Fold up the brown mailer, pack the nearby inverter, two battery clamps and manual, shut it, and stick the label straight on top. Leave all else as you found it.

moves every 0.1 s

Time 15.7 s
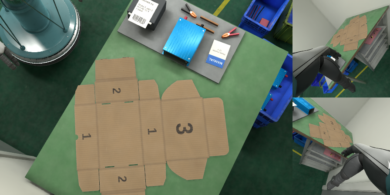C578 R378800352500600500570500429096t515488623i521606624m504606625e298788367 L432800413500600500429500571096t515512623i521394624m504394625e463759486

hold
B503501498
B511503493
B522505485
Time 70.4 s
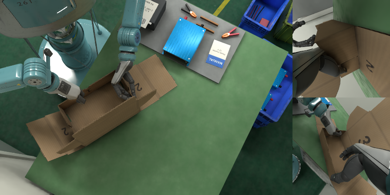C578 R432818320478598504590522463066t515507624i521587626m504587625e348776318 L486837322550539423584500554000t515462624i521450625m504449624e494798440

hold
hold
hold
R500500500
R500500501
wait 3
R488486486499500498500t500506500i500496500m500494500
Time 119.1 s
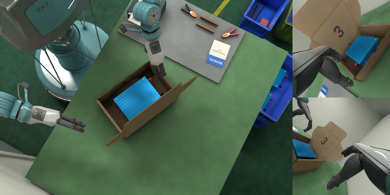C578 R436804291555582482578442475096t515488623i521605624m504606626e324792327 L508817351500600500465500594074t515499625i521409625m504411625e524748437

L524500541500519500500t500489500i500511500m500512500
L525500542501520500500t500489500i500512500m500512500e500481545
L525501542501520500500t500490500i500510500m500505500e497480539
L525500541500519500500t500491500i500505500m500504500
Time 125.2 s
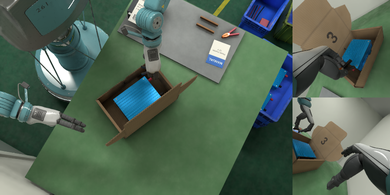C578 R437804291555582482578443475096t515488623i521605624m504606626e324792327 L503819341500600500477500597014t515470624i521441625m504440625e523746432

L473501452500484500500e482514446
L472502452499487500500e478512447
L472503452499492500500e474511449
L471505452e470510453
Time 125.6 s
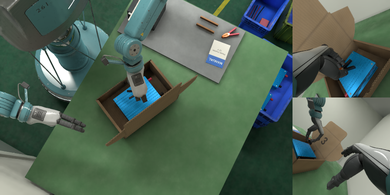C578 R436804291555582482578443475096t515488623i521605624m504606626e324792327 L491820319500600500461500592014t515470624i521441625m504440625e514752409

L470508454500499500500e465510455
L476508465
L489504483
hold
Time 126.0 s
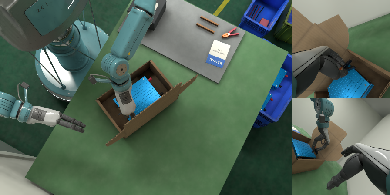C578 R436804291555582482578442475096t515488623i521605624m504606626e324792327 L483823307500600500461499592014t515470624i521441625m504440625e503755395

hold
hold
L500500500
hold
L501501500
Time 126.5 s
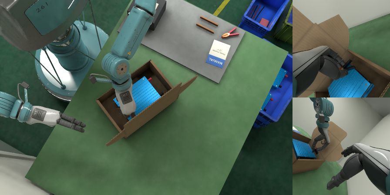C578 R436804291555582482578442475096t515488623i521605624m504606626e324792327 L483823308500600500461500592014t515470624i521441625m504440625e503755395

hold
hold
hold
L501511499
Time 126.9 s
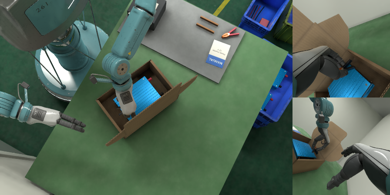C578 R436804291555582482578442475096t515488623i521605624m504606626e324792327 L483823307500600500461500592014t515470624i521441625m504440625e503755395

L502521499
L502522499
L501516499
L500511499
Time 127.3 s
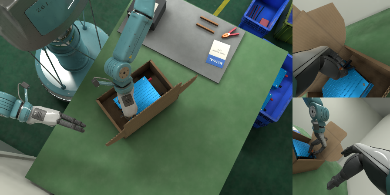C578 R436804291555582482578442475096t515488623i521605624m504606626e324792327 L484832307500600500461500592014t515470624i521441625m504440625e501760395

L500507499
L500504500
hold
Lt503485495i499511496m500503499
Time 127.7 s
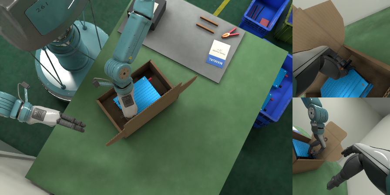C578 R436804291555582482578442475096t515488623i521605624m504606626e324792327 L484833307500600500461500592013t515470624i521441625m504440625e500761394

hold
Lt502488497i499509497m500502499
Lt500496499i500503499m500501499
Lt499501500i501500500m500499500
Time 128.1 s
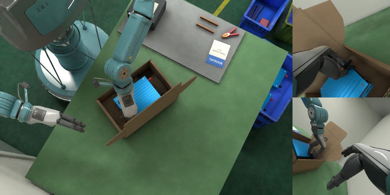C578 R436804291555582482578442475096t515488623i521605624m504606626e324792327 L484833307500600500461500592015t516470624i521440625m504440625e500761395

Lt500501500i501499500
Lt500502500i500498500m500498500
Lt500502500i500497500m500497500
Lt500505500i500493500m500493500
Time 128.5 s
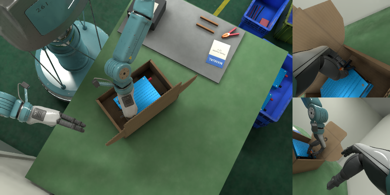C578 R436804291555582482578442475096t515488623i521605624m504606626e324792327 L484833307500600500461500592020t515473624i521437625m504437625e500761395

Lt500508500i500489500m500490500
Lt500505500
hold
Lm500498501
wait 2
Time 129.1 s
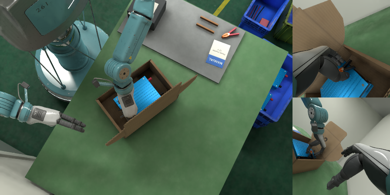C578 R436804291555582482578442475096t515488623i521605624m504606626e324792327 L484833307500600500461500592036t515479624i521427625m504427626e500761395

hold
L500497500
L500484500e505488499
L502470502e510480502
L509465511e518477511
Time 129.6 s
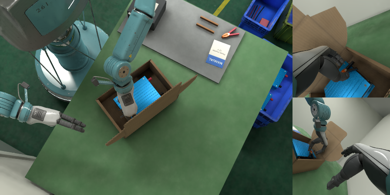C578 R436804291555582482578442475096t515488623i521605624m504606626e324792327 L484827307500600500461500592036t515479624i521427625m504427626e502757395

L518468522
L530480530
L539492533
L543499534e524493539
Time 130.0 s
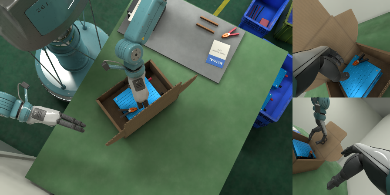C578 R436804291555582482578442475096t515488623i521605624m504606626e324792327 L496818319500600500461500592036t515479624i521427625m504427626e513751408

L543500534500499500500e521492539
L543500534e518493539
L543501535e515495539
L544500535501499500500e512493539
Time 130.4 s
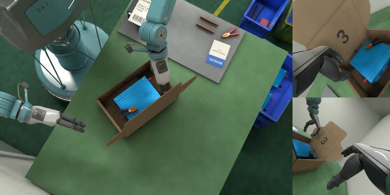C578 R436804291555582482578442475096t515488623i521605624m504606626e324792327 L515818334500600499460500592036t515479624i521427625m504427626e522748425

L544500534e509493537
L543500534e506495535
L543501534500499500500e504496533
L544501534e503495530
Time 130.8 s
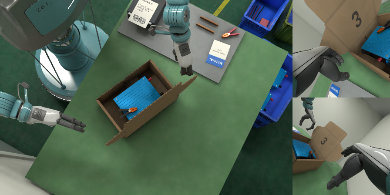C578 R436804291555582482578442475096t515488623i521605624m504606626e324792327 L533818349500600500459500591036t515479624i521427625m504427626e524746440

L544501534e502495527
L544499534e500496525
L543500535500499500500e499498523
L543500535
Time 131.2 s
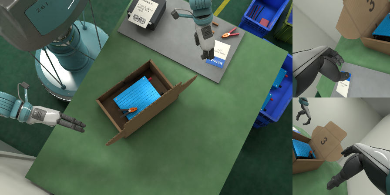C578 R436804291555582482578442475096t515488623i521605624m504606626e324792327 L552818364500600499458500591036t515479624i521427625m504427626e525744452

L544501535
L544500534
L543501534501499499500
L542506533
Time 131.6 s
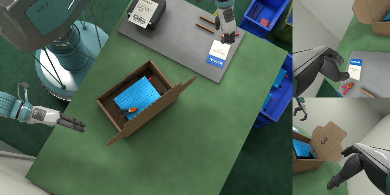C578 R436804291555582482578442475096t515488623i521605624m504606626e324792327 L571818379500600500457500590036t515479624i521427625m504427626e524747457

L539514531500500500500
L527530521
L514542511
L505531504
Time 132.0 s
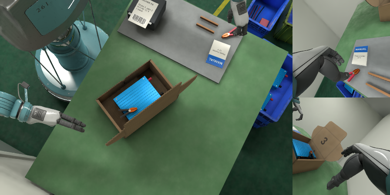C578 R436804291555582482578442475096t515488623i521605624m504606626e324792327 L583829389499600500457500590036t515479624i521427625m504427626e523757453

hold
hold
hold
L500514499
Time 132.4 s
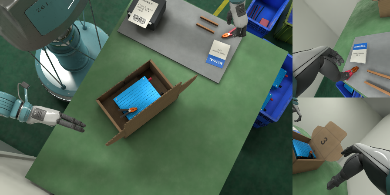C578 R436804291555582482578442475096t515488623i521605624m504606626e324792327 L583832389500600500457500590036t515479624i521427625m504427626e522759452

L500527499e497514485
L499529499
L500522500
L500516500
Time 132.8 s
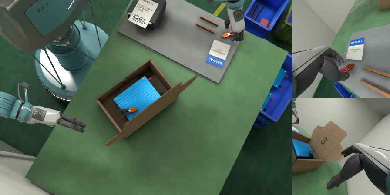C578 R436804291555582482578442475096t515488623i521605624m504606626e324792327 L583843389500600500457500590036t515479624i521427625m504427626e521765446

L500511500
L500506500
hold
hold
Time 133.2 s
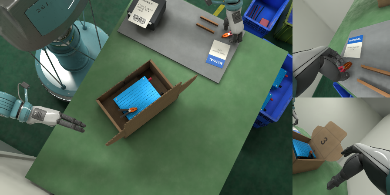C578 R436804291555582482578442475096t515488623i521605624m504606626e324792327 L583846389500600500457500590036t515479624i521427625m504427626e520767443

hold
Lt500495500i500505500m500506500
hold
Li500505500m500506500
Lt500496500i500505500m500506500
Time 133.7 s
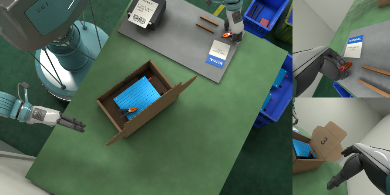C578 R436804291555582482578442475096t515488623i521605624m504606626e324792327 L583846389500600500457500590026t515474624i521433626m504434626e520767443

Li500505500m500506500
Lt500496500i500506500m500506499
Lt500496500i500506500m500506499
Lt500496500i500506500m500506500
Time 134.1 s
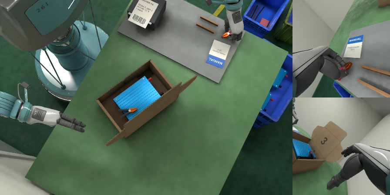C578 R436804291555582482578442475096t515488623i521605624m504606626e324792327 L583846389500600500457500590015t516471624i521440626m504440626e520767443

Lt500501500i500506500m499500500
Li500506500m500499500
Lt500493498i499503498m500503498
Lt501485496i499505497m501506498
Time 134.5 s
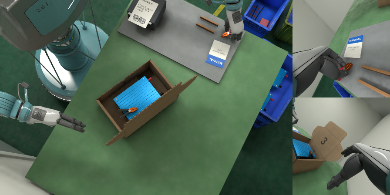C578 R436804291555582482578442475096t515488623i521605624m504606626e324792327 L583846389500600500457500590013t515471624i521444625m504441625e520767443

hold
Li500506498
L501488499t501489497m500505498
L501466499
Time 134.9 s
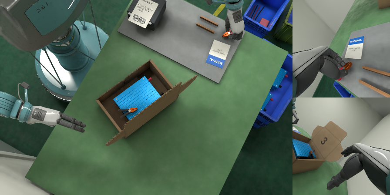C578 R437804291555582482578442475096t515488623i521605624m504606626e324792327 L584842388500600500457500590012t516469624i521443625m504441626e520766444

L499450500
L497447500t500488497
L488454494t501486496i499508497m500506497e505466521
L474466484
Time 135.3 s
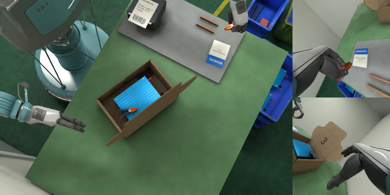C578 R437804291555582482578442475096t515488623i521605624m504606626e324792327 L580821387500600500457500590012t516469624i521443625m504441625e523752456

L462481478t501485496i499509497
L456493474t501484495
L454499472
L454501471500501500500m500507497
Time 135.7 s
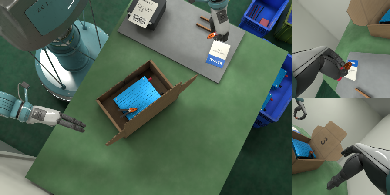C578 R436804291555582482578442475096t515488623i521605624m504606626e324792327 L561818375500600500457500591011t516469624i521443625m504441625e524744459

L454501472
L453501473500501501500e502497487
L454501473e502499484
L454501472e502502480
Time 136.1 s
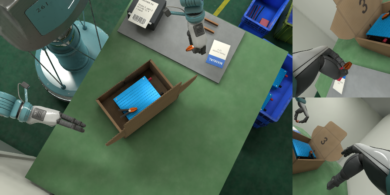C578 R436804291555582482578442475096t515488623i521605624m504606626e324792327 L541819363500600500459500591011t516469624i521443625m503442625e525743454

L454501472
L454501472499501501500
L454501473
L454501473500501500500
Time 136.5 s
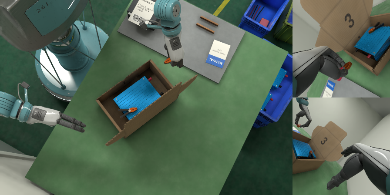C578 R436804291555582482578442475096t515488623i521605624m504606626e324792327 L521819351500600500460500592011t516469624i521443625m503442625e525747444

L454501472e496507466
L454501472e494505464
L454502473500501500500t500485495
L454502473
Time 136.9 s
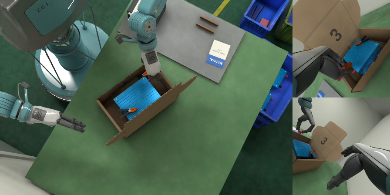C578 R436804291555582482578442475096t515488623i521605624m504606626e324792327 L501820339500600500461500592011t516469624i521443625m503442625e522750428

L455501471
L456503470e482508458
L460505466e478507457
L465508462e473509458
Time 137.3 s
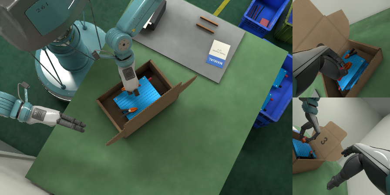C578 R436804291555582482578443475096t515488623i521605624m504606626e324792327 L483822325500600500461500592011t516469624i521443625m503441625e514754410

L474507469
L488504485
hold
hold
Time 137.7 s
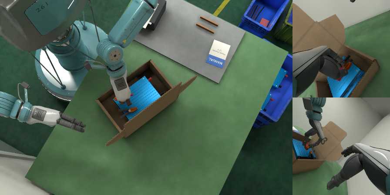C578 R437804291555582482578442475096t515488623i521605624m504606626e324792327 L478823319500600500461500592011t516469624i521443625m503441625e508756402

hold
L501511499
L502521499
L502522499
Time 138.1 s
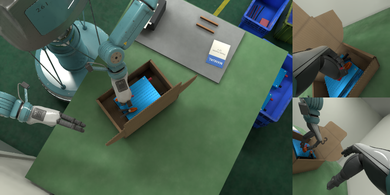C578 R436804291555582482578442475096t515488623i521605624m504606626e324792327 L479829319500600500461500592011t516469624i521443625m503441625e507759402

L501516499
L500511499
L501508500
hold
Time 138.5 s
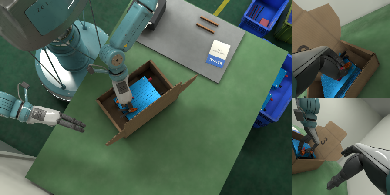C578 R436804291555582482578442475096t515488623i521605624m504606626e324792327 L479833319500600500461500592011t516469624i521443625m503441625e506763402

Lt499485495
hold
hold
Lt500492498i500505498m501504498
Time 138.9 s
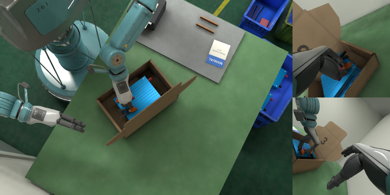C578 R436804291555582482578442475096t515488623i521605624m504606626e324792327 L479833319500600500461500592012t515469624i520443625m503441625e506763402

Lt501500500i500499500m500501500
Lt500501500m500499500
Lt500501500i500498500m500498500
Lt500501500i500498500m500497500
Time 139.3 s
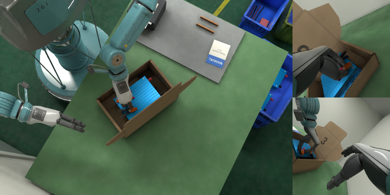C578 R436804291555582482578442475096t515488623i521605624m504606626e324792327 L479833319500600500461500592016t515471624i521441625m504439626e506763402

Lt500502500i500497500m500497500
Lt500508500i500489500m500491500
Lt500509500i500488500m500489500
Lt500505500
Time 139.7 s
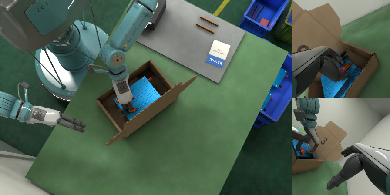C578 R436804291555582482578442475096t515488623i521605624m504606626e324792327 L479833319500600500461500592034t515479624i521430625m504429626e506763402

hold
hold
hold
hold
hold
